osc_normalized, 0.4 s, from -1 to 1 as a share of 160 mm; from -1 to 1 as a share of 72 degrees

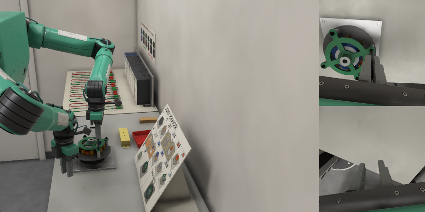R 348 -239 121, -1 1 -100, 70 -72 -1, 26. L 442 -10 156, 0 0 -100, 1 -100 0, 5. Base. Camera 609 -1414 843, 6 93 -37, 100 -6 1

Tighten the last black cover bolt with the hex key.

[0.000, 0.000, 0.000, 0.000, 0.000, 0.000, 0.53, -0.005, 0.012, -0.005, 0.005, 0.002, 0.608, 0.99, 0.000, 0.000, 0.000]
